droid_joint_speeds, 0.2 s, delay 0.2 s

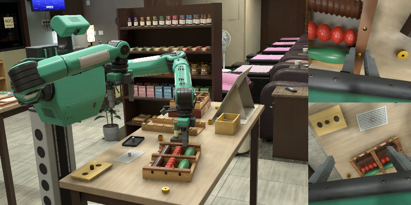R joints 109 35 -86 111 -70 98 -102, 489 -110 271, 0 0 -100, 0 100 0, 110. L joints 99 22 -110 82 101 -75 77, 660 91 57, 0 0 -100, -34 94 0, 19. Torso joints 569. Base. Camera 1423 -1167 608, -57 78 -24, 81 58 -5

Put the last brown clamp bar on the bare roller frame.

[0.00, 0.00, 0.00, -0.01, 0.00, 0.00, -0.01, 0.00, 0.00, -0.01, 0.01, -0.02, 0.01, -0.01, -0.01, 1.00, -0.001, 0.000, 0.000, 0.00]
